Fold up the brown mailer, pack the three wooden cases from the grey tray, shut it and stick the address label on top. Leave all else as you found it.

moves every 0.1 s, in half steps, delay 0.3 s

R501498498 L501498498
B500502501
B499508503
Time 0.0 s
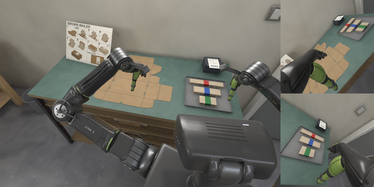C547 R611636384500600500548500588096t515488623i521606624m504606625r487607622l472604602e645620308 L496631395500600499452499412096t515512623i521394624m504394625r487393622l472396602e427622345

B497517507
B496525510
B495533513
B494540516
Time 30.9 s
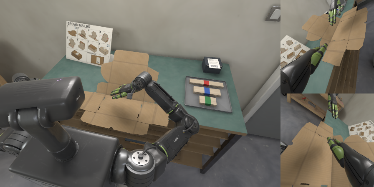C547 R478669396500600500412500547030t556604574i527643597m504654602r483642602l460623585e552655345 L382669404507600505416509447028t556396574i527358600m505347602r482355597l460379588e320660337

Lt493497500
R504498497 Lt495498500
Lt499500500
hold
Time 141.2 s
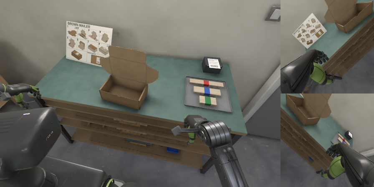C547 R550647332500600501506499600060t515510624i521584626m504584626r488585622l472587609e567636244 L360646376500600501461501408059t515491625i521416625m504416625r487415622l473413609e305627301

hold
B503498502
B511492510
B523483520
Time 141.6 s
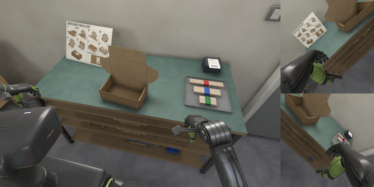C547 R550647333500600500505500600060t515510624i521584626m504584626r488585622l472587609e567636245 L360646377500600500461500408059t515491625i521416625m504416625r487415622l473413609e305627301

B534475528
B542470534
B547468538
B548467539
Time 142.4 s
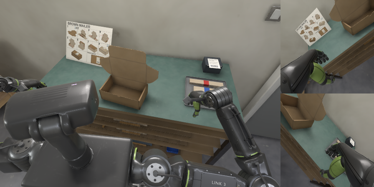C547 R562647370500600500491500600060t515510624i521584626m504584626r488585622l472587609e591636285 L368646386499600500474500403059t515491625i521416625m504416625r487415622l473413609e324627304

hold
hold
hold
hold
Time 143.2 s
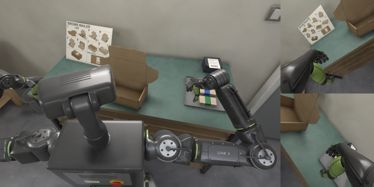C547 R566647388500600501484499599060t515510624i521584626m504584626r488585622l472587609e601636306 L371646391500600501481500402059t515491625i521416625m504416625r487415622l473413609e334627305

R529512526500508500500t500497501i500503500m500503500r500503500l500502500
R557528555500514500500t500493501i500506500m500506500r500506500l500506499
R568534565500516500500
R570534566500516500500
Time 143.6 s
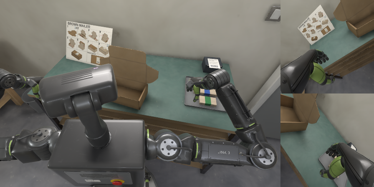C547 R567647389500600501484499599060t515510624i521584626m504584626r488585622l472587609e601635306 L371646391500600500481500402059t515491625i521416625m504416625r487415622l473413609e334627306

R567532562501516498500
R567532562501518498500
R567532562501518498500
R569532563501518498500
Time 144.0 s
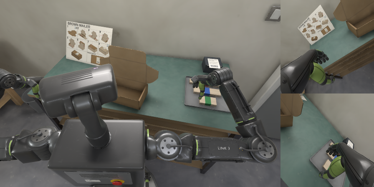C547 R579654402499600500495500600072t515503625i521590626m504590626r488590622l472591609e602633310 L371646391499600500481500402059t515491625i521416625m504416625r487415622l473413609e334627306

R568532565501518498500
R568532565501516498500
R569532563501516498500
R563530557501516498500
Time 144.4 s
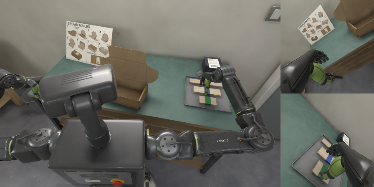C547 R596662417500600500510500600072t515503625i521590626m504590626r488591622l472591609e601629321 L371646391499600500481500402059t515491625i521416625m504416625r487415622l473413609e334627306

R538518536501510498500
hold
hold
hold
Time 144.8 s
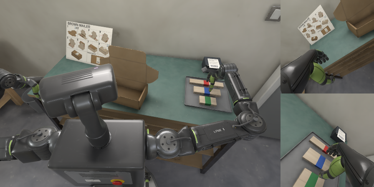C547 R608668429500600499520501598072t515503625i521590626m504590626r488591622l472591609e600627330 L371646391499600500481500402059t515491625i521416625m504416625r487415622l473413609e334627306

hold
hold
R499498502e499494502
R498498504e498492499
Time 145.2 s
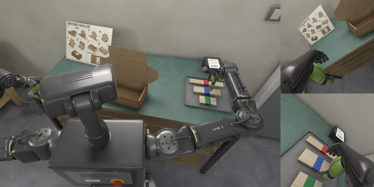C547 R610669431500600500522500598072t515503625i521590626m504590626r488591622l472591609e599626331 L371646391499600500481500402059t515491625i521416625m504416625r487415622l473413609e334627306

hold
R500498500
hold
hold
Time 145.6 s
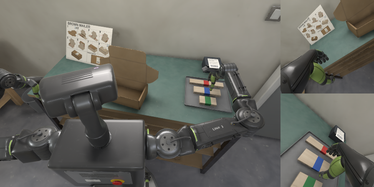C547 R610669431501600500521500598072t515503625i521590626m504590626r488591622l472591609e599625332 L371647391499600500481500402059t515491625i521416625m504416625r487415622l473413609e334628306

R498520499500502500500t500502500i500499500m500499500r500499500l500501500
R498542499500504500500t501514500i500492500m500496499
R499554497t501505500i500497500m500498499
R501552498t501518499i500490500m500495499
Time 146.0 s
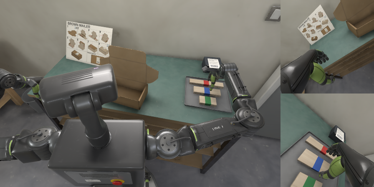C547 R610669431500600500522500598072t515503625i521590626m504590626r488591622l472591609e599625332 L371646391499600500481500402059t515491625i521416625m504416625r487415622l473413609e334628306

R500546500t500493500i500504500m500502501
R500534500
R498520499t499487499
Rt500495499m500501500
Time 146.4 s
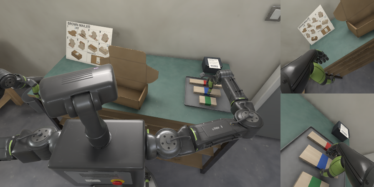C547 R610681431500600500523500597054t516515625i521583626m504586625r488590622l472592608e599628331 L371646391499600500481500402059t515491625i521416625m504416625r487415622l473413609e334628306

hold
Rt500506500i500495500m500494500r500495500l500494501
Rt500513500i500489500m500488500r500489500l500486501
Rt500513500i500489500m500488500r500489500l500487501
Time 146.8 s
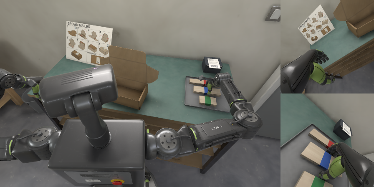C547 R610684431500600500523500597070t515504624i521589626m504589626r488590622l472592608e599629331 L371646391499600500481500402059t515491625i521416625m504416625r487415622l473413609e334628306

Rt500511500i500489500r500489500l500491500
Rt500510499i500497499m500498499r500496500l500499500
Rt502528494i500489498m500494498r500496499
Rt503544486i499481496m500490497r500494499
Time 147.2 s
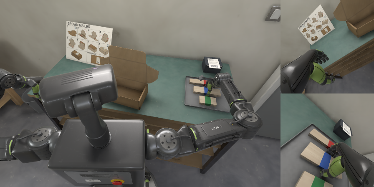C547 R610684431500600500523500597052t515512624i521579626m504579626r488579622l472578610e599629331 L371646391499600500481500402059t515491625i521416625m504416625r487415622l473413609e334628306

R499498502t503543486i499479496
Rt503544484i499474494m501484496l500497500
Rt502544485r501493499
Rl500497500
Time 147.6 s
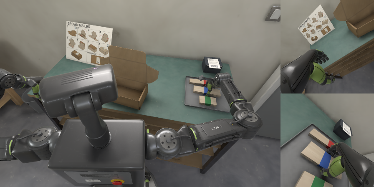C547 R610684431500600500523500597049t516516624i521580625m504580625r487579622l472578610e599629331 L371646391499600500481500402059t515491625i521416625m504416625r487415622l473413609e334628306

Rt501544484
Rt501542485i500475494m501485496
Rt500540487i500476495m501486497
Rt500539488i500477496r501494499
Rt499538488i500478496m500487497
R500496500t499537489
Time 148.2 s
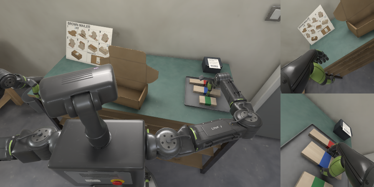C547 R610684431500600500523500597048t517516624i520579625m504579625r487579622l472575610e599628332 L371646391499600500481500402059t515491625i521416625m504416625r487415622l473413609e334628306

R500486500t499536489i500479496r500495499
R500470500t499535490
R500442500i500480496m501488497
R499422502
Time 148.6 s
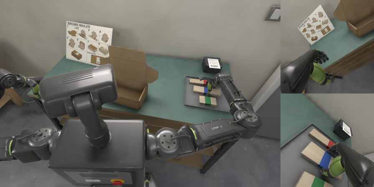C547 R610684431500600500523500597049t516516624i521579625m504579626r488579622l472575610e599628332 L371646391499600500481500402059t515491625i521416625m504416625r487415622l473413609e334628306

R497444501
R498478499
R500496500
hold
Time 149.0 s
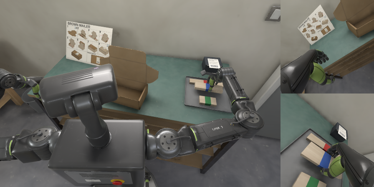C547 R610673431500600500523500597049t515515624i521579625m504579626r487579622l472575610e599627331 L371646391499600500481500402059t515491625i521416625m504416625r487415622l473413609e334628306

R492498498
R456488484500502500500
R421476470
R404470464500504500500
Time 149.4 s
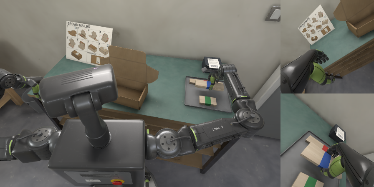C547 R610670431500600500523500597049t515515624i521579625m504579626r487579622l472575610e599626331 L371646391499600500481500402059t515491625i521416625m504416625r487415622l473413609e334628306

R400470462
R400472462499504502500
R401472464
R401472464498504499500e498488504
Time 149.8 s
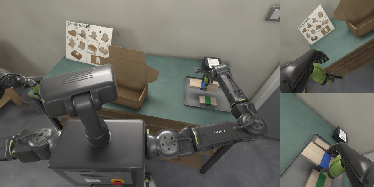C547 R595666425500600500525499597049t515515624i521579625m504579626r487579622l472575610e601627326 L371646391499600500481500402059t515491625i521416625m504416625r487415622l473413609e334628306

R403472465e497482514
R402474467499502502500e495480522
R399478470499504502500e490472536
R397484480
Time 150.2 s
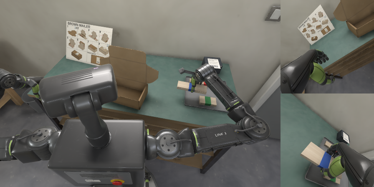C547 R574660416500600501528499596049t515515624i521579625m504579626r487579622l472575610e601627325 L371646391499600500481500402059t515491625i521416625m504416625r487415622l473413609e334627306

R394490488498502499500
R393494489498502499500
R393494489
R394494492499504502500e449448584
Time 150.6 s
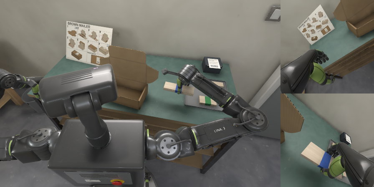C547 R552656409500600501530499595049t515515624i521579625m504579626r487579622l472575610e599621332 L371647391499600500481500402059t515491625i521416625m504416625r487415622l473413609e334627306

R395494495e438446585
R398496510500502500500e428454586
R403498526500502500500e419464586
R402500537e412472583
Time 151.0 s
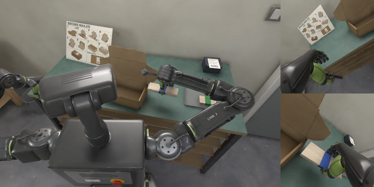C547 R525655406500600500532500595049t515515624i521579625m504579626r487579622l472575610e586608354 L371647391499600500481500402059t515491625i521416625m504416625r487415622l473413609e334628306

R403500544499502502500e407480575
R404500545e406486564
R405502543502502501500e403492556
R406508541e404500549
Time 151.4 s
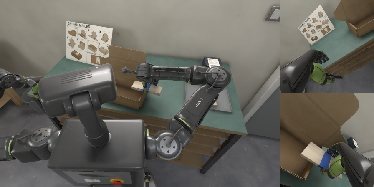C547 R502655412501600499534500594049t515515624i521579625m504579626r487579622l472575610e566601372 L371647391500600500481500402059t515491625i521416625m504416625r487415622l473413609e334627306

R413518538e408508542
R433546528e428522535
R459574517e451536529
R482592509e472548524
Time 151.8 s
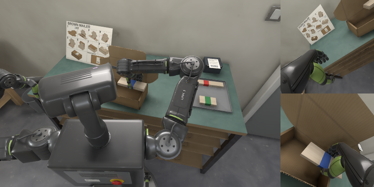C547 R480656421500600499535501594049t515515624i521579625m504579626r487579622l472575610e545601383 L371647391500600500481500402059t515491625i521416625m504416625r487415622l473413609e334627306

R494596503e483552520
R500580500e488542514
R501554498t500527494i499485498m500491498r501496499
R502526496t500509499i500495500m500497500r500499500
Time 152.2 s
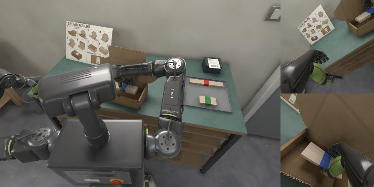C547 R472671424500600499535501594049t515515624i521579625m504579626r487579622l472575610e538608387 L371647391500600500481500402059t515491625i521416625m504416625r487415622l473413609e334627306

Rt500499500i500501500m500501500r500501500l500501500
Rt500497500i500503500m500503500r500503500l500504500
Rt500496500i500505500m500505500r500505500l500506500
Rt500487499i500514499m500514499r500513500l500512500
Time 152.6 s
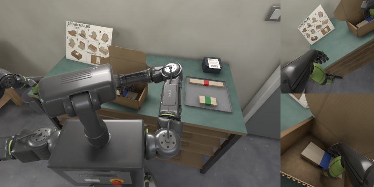C547 R471684424500600500535500594050t515515624i521579625m504579626r488580622l472575610e536615389 L371647391500600500481500402059t515491625i521416625m504416625r487415622l473413609e334628306

R503498499t500489500i500510500m500509500r500508500l501510500
Rt500494500i500504500m500504500l501507499
Ri500498500m500498500l500504499
Rt500502500
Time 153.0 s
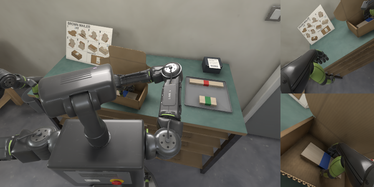C547 R471684424500600500535500594062t515509624i521586626m504586626r487586622l472583610e537615389 L371647391500600500481500402059t515491625i521416625m504416625r487415622l473413609e334628306

Rt500502500
hold
R503494499
R503478499
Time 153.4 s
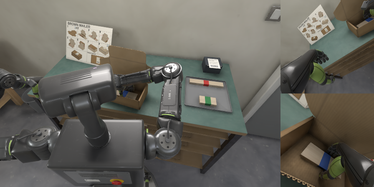C547 R472684424500600500535500594071t515503624i521589625m504590625r487590622l472591609e537615389 L371647391500600500481500402059t515491625i521416625m504416625r487415622l473413609e334628306

R501458498
R503436499
R506422497
R506416497e506454485
R513418493t500505500i500494500m500495500r500495500l500495501e510452480
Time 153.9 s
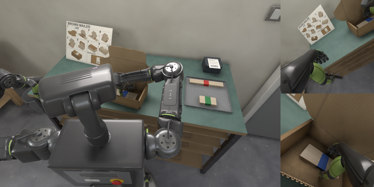C547 R472679424500600500535500594071t515504624i521589625m504590625r487590622l472591609e537612389 L371647391500600500481500402059t515491625i521416625m504416625r487415622l473413609e334628306

R545438478l500495501
R579460460t500505500i500494500m500495500r500495500l500496500
R598482454t500501500i500499500m500499500r500497500l500500499
R603496454500498500500t501512500i500494500m500497500l499502498
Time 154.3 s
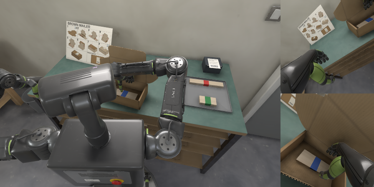C547 R473662424500600500535500594069t515505624i521588625m504589625r488589622l472590609e540603385 L371647391500600500481500402059t515491625i521416625m504416625r487415622l473413609e334627306

R602500456498496499500t500502500i500499500m500498500l499504498e598508443
R601502458498496499500t500511499i500494500m500496499r500499500l499502498e596512433
R599502457500496500500t500496500i500502500m500500499e593524425
R602502461498496499500m500501500e589530416
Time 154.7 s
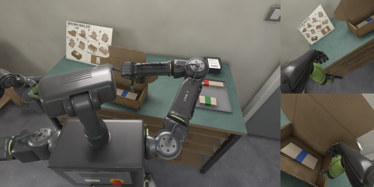C547 R493657415500600501534500594058t515510624i521583625m504584625r488584622l473583611e560602376 L371647391500600500481500402059t515491625i521416625m504416625r487415622l473413609e334628306

R603502484498496499500t500494500e579534413
R603502511
R604504525499496502500i500501500
R607504529
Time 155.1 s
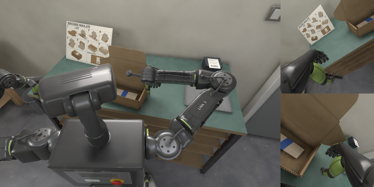C547 R515658407500600500531500595053t515513624i521581625m504582625r488583622l472585609e582607360 L371647391500600500481500402059t515491625i521416625m504416625r487415622l473413609e334627306

R604502529500496500500
R603502531501496498500
R602506533501496498500
R600508538
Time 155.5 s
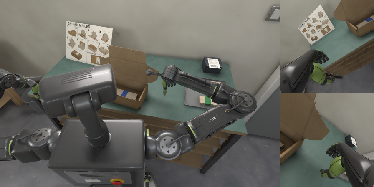C547 R541658412499600500528500596057t515511624i521583625m504583625r488583622l472585609e596618339 L371647391500600500481500402059t515491625i521416625m504416625r487415622l473413609e334627306

R598512546500498500500e505504482
R595516552500498500500e501502498
R594514553e499502506
R592516553500498500500
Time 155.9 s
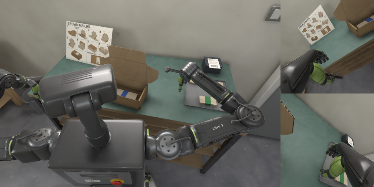C547 R563660421500600500526500597057t515511624i521583625m504583625r488583622l472585609e599622333 L371646391500600500481500402059t515491625i521416625m504416625r487415622l473413609e334628306

R592514553
R594514553503498499500
R592514553503498499500
R589516553501498498500
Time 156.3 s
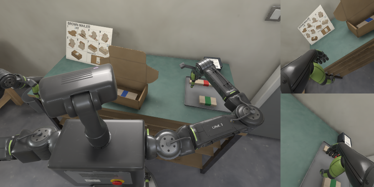C547 R584664432499600499524501597057t515511624i521583625m504583625r488583622l472585609e598623336 L371646391500600500481500402059t515491625i521416625m504416625r487415622l473413609e334627306

R584514551501498498500
R581512549
R554506535
R519502516
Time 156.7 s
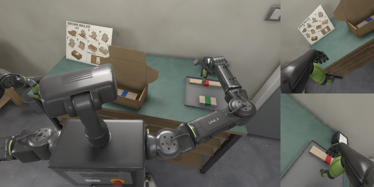C547 R602667443500600499523501597057t515511624i521583625m504583625r488583622l472585609e595623343 L371646391499600500481500402059t515491625i521416625m504416625r487415622l473413609e334627306

hold
hold
hold
R498498499
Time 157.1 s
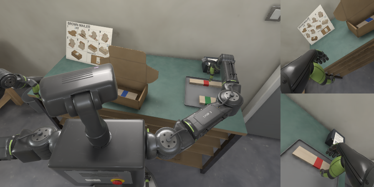C547 R615669450500600499523500597057t515511624i521583625m504583625r488583622l472585609e590624354 L371647392499600500481500402059t515491625i521416625m504416625r487415622l473413609e334627306

R498510499500498500500
R496546503e500512504
R497572505e498522508
R498568504e498522504
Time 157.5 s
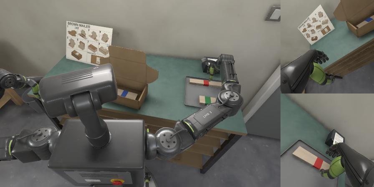C547 R614669450500600500523500597057t515511624i521583625m504583625r488583622l472585609e590624354 L371647391499600500481500402059t515491625i521416625m504416625r487415622l473413609e334627306

R500546500
R499520497
hold
hold
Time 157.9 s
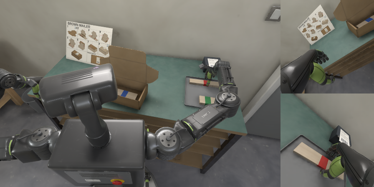C547 R614681451500600500522500598057t515511624i521583625m504583625r488583622l472585609e590628355 L371647391499600500481500402059t515491625i521416625m504416625r487415622l473413609e334627306

R500498500t500509500i500491500m500492500r500492500l500491500
Rt500512500i500488500m500488500r500488500l500487500
Rt500512500i500488500m500488500r500488500l500487500
Rt500510500i500490500m500489500r500489500l500495500
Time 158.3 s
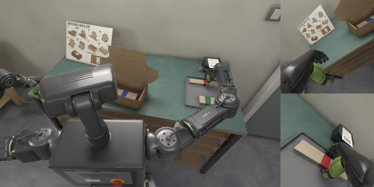C547 R614684451500600500522500598057t515511624i521583625m504583625r488583622l472585609e590629354 L371647391499600500481500402059t515491625i521416625m504416625r487415622l473413609e334627306

Rt500500499i500499500m500499500r500495500l500496500
Rt501519496i500492498m500497499r500497499
Rt503536488i499484495m500494497r500495499
Rt504544482i499478493m500490496r500494498
